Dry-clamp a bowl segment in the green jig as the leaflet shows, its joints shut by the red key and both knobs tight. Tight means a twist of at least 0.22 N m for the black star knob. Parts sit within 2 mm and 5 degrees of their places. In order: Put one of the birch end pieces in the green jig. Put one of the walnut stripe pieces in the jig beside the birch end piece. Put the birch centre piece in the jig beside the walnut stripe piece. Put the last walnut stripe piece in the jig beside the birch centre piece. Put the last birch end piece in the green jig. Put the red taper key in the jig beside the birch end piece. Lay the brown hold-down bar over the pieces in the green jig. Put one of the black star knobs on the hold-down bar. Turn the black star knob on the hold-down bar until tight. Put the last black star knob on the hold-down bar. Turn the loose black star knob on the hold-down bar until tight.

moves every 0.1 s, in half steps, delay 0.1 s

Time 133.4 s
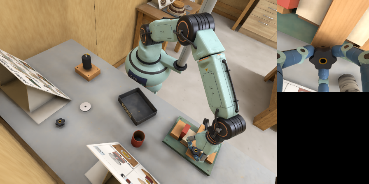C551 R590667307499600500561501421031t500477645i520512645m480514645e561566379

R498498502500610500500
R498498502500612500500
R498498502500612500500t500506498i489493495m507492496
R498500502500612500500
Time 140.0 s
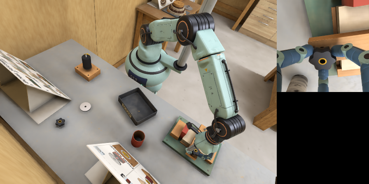C551 R590667307500600500599500513033t500475645i520512645m478513645e560566379

R498498500502612500500i491494497m510493496
R498498500500614502500i491494496
R498498502500614502500
R498498502500614500500
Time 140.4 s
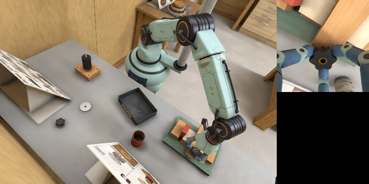C551 R590667307499600500575501434032t500476645i520512645m480513645e561566379

R498498502500614500500m509492496
R498498502500612500500
R498500502502614500500
R496498502502616500500i490495496m508492496
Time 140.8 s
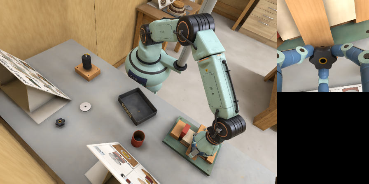C551 R590667307500600501487501401032t500476645i521511645m480513645e561566378

R498498502500612500500
R498500502500614500500i489496495m507493496
R498498504500614500500
R498498504500614500500
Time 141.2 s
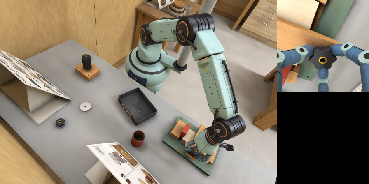C551 R590667307500600500423500436031t500476645i521511645m480512645e561566379

R498500502502614500500
R498500502502614500500
R500498502500614502500
R500498502500616502500i489497496
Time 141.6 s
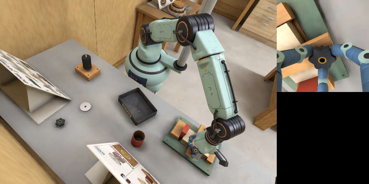C551 R590667307500600501401500516031t500475645i521510645m480512645e560566378

R500498502500614500500
R498498502500606500500t500505498i490499497m505494497
R498500502500566500500t500507498i487499496m506493497
R498500500500526500500m505492497
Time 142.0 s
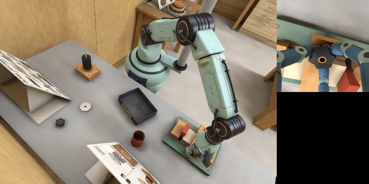C551 R590667307500600500442500581032t500474645i523509645m482513645e561566379

R498500500500496500500i485501495m504491497
Ri485502495m503491497
hold
hold
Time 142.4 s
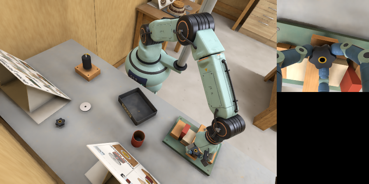C551 R590667307500600500442500581032t500475646i522509645m481513645e560565379

hold
Rt501506498i490498497m504494498
Rt500502499i495500499m501497499
Rt500499500i501501500m499500500
Rt500497500i502502500m497501500
Rt500497500i503503500m496502500
R500500500
Rt500499500
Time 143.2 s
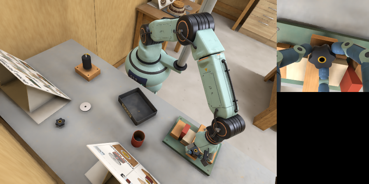C551 R590667307500600500442500582039t500471646i525511645m478515645e560565379

hold
hold
Ri500501500m498501500
R498498500t500499501i501503501m497501501
R492480501500496500500i501503501m497500501
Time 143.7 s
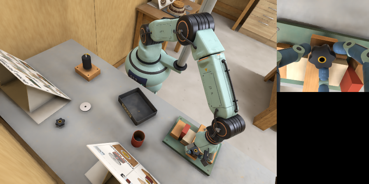C551 R590667307500600500442500582042t500470646i526512646m476516645e560565379

R482460504500490500500i501503501m497500501
R453456510500474500500
R423464515500456500500t500501499
R396478523500440500500
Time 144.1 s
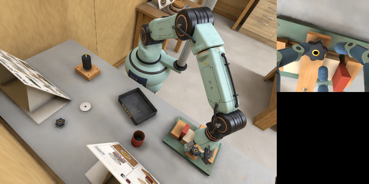C551 R585661308500600500435500576045t500469647i527515646m474516646e557561382

R378492527500430500500
R370502528500426502500
R370504528500424502500
R371504530500424502500
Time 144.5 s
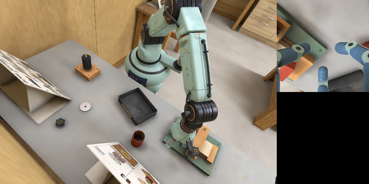C551 R560658314500600500406500535046t500469646i527515647m473516647e544552388

R371502530500424502500
R368502528500424502500
R368502528500424502500
R370502528500424502500
